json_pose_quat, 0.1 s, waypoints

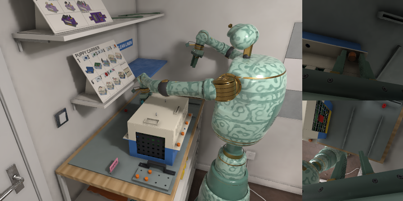R 444 -182 1278, 16 19 -97, 77 -64 0, 31. L 584 172 1026, -12 -3 -99, 35 -94 -1, 30. Base. Camera -286 1127 1728, 59 -67 -45, -76 -65 -1
{"right": {"position": [0.444, -0.182, 1.278], "rotation": [0.052, -0.899, -0.420, -0.114], "gripper": 0.031}, "left": {"position": [0.584, 0.172, 1.026], "rotation": [0.006, 0.982, 0.178, -0.061], "gripper": 0.030}, "base": [0.000, 0.000, 0.000]}

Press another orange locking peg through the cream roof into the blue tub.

{"right": {"position": [0.443, -0.182, 1.278], "rotation": [0.052, -0.897, -0.424, -0.114]}, "left": {"position": [0.587, 0.176, 1.049], "rotation": [0.007, 0.981, 0.182, -0.059]}}
